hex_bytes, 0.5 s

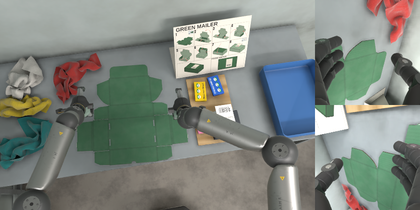R 98 1177 409, -7 82 57, 9 57 -82, 80, tips 0 -50 145, 23 48 146, 0 48 146, -23 48 147. L -319 1169 413, -8 82 57, -10 -57 81, 79, tips 0 49 145, 23 -47 147, 0 -48 147, -23 -48 147. Base. Camera 1302, 0 95 32, 100 0 0

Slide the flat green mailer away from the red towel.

82D7A0A1C80A82581D5DE80080080080080080080080080080080080092B6C594B8077D58375EA800800800800800800800800800800800800800800800
